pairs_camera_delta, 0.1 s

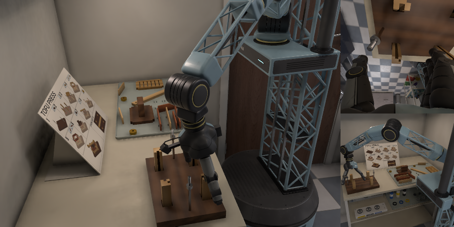R 103 172 870, 23 81 55, -21 -51 84, 152, tips 0 -93 176, 30 91 178, 0 91 178, -30 91 178. Camera 687, -4 -88 -48

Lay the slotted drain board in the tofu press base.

position x=-4 y=-36 z=+15 rotation rx=+0.0 ry=-1.3 rz=-0.7 thumb thumb_x=+0 thumb_y=+0 thumb_z=+0 index index_x=+0 index_y=+0 index_z=+0 middle middle_x=+0 middle_y=+0 middle_z=+0 ring ring_x=+0 ring_y=+0 ring_z=+0
